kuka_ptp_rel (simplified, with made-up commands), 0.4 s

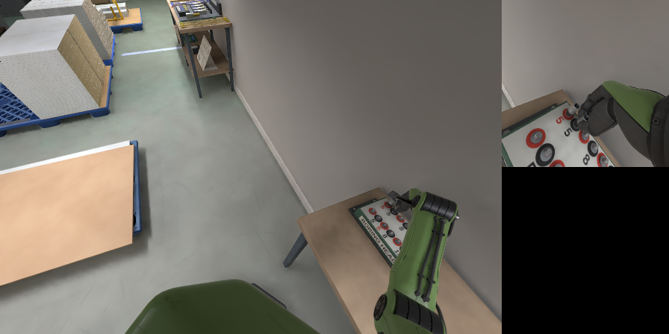R joints 29 9 71 -61 11, 658 -254 100, 5 -2 -100, 97 -23 5, 7, tips 15 37 124, 24 58 125, 7 59 125, -10 43 55. Torso joints 823. Base. Head 32 53. Camera 113 39 750, 51 32 -80, 53 -85 0

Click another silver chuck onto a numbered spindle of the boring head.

PTP_REL {A1 -0.13, A2 -0.13, A3 -3.03, A4 2.97, A5 -0.59}
GRIP(0.0)
SET_thumb({thumb_x -0.1, thumb_y -0.6, thumb_z 0.2})
SET_index({index_x 0.0, index_y 2.0, index_z 0.0})
SET_middle({middle_x -0.1, middle_y 1.4, middle_z 1.1})
